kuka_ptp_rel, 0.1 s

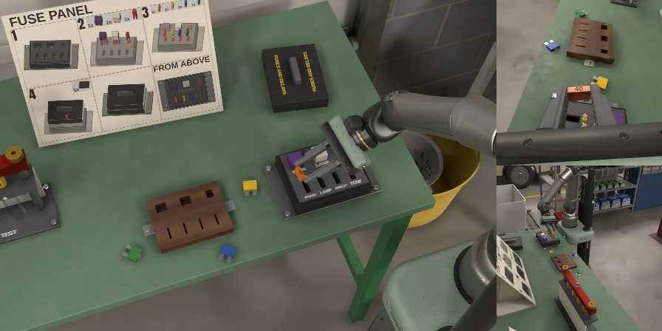R joints 85 -15 105 137 90 65 33, 327 328 926, -2 85 -53, 97 15 20, 28. Torso joints 376. Camera -322 696 2161, 48 -18 -86, -32 -95 2

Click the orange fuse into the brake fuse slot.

PTP_REL {A1 0.83, A2 -0.10, A3 0.01, A4 1.37, A5 1.12, A6 0.68, A7 2.35}
GRIP(17.7)
